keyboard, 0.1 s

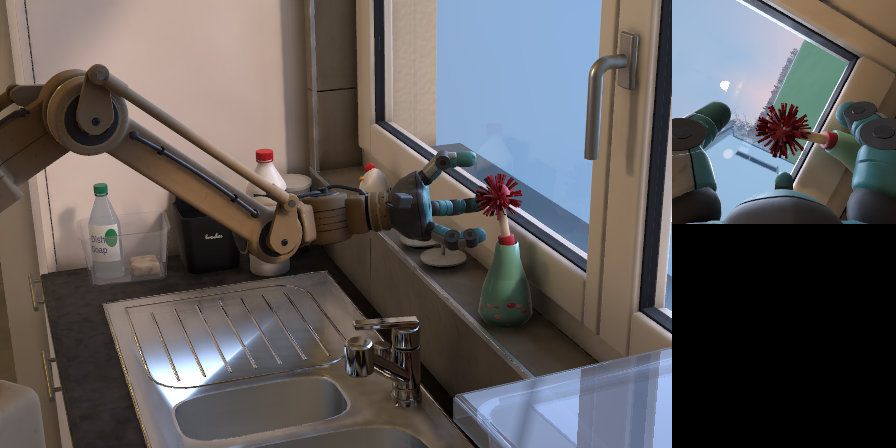R 186 549 1579, 98 -14 -11, 15 99 6, 107, tips 0 -64 120, 55 32 120, -55 32 120. Camera 907, -1 35 94, 100 3 0

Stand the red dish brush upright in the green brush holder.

> a17 f1 w2 z4
